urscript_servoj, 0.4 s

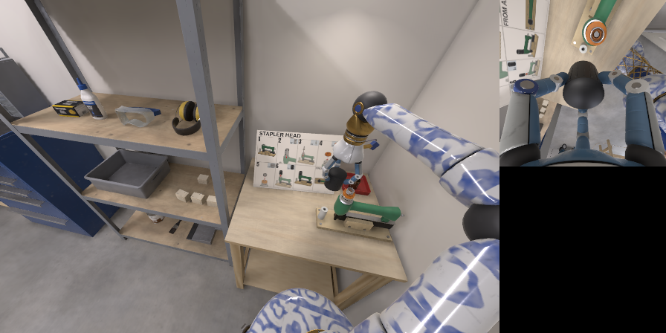R joints 44 46 86 80 -46 93 -146, 538 25 288, 1 0 -100, -100 -4 -1, 51, tips 0 -32 145, 29 17 146, -29 17 146. Torso joints 461. Head 18 42. Camera 20 177 732, 71 23 -67, 31 -95 0
servoj([0.7727, 0.8062, 1.5061, 1.4036, -0.8094, 1.6292, -2.5445])
rq_move(164)
set_thumb([0.000, -0.032, 0.145])
set_index([0.029, 0.017, 0.146])
set_middle([-0.029, 0.017, 0.146])
set_torso([0.461])
set_head([0.3159, 0.7331])

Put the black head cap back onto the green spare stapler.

servoj([0.8302, 0.8709, 1.5462, 1.3041, -0.8870, 1.7210, -2.8797])
rq_move(191)
set_thumb([0.000, -0.005, 0.133])
set_index([-0.006, -0.002, 0.127])
set_middle([0.006, -0.003, 0.126])
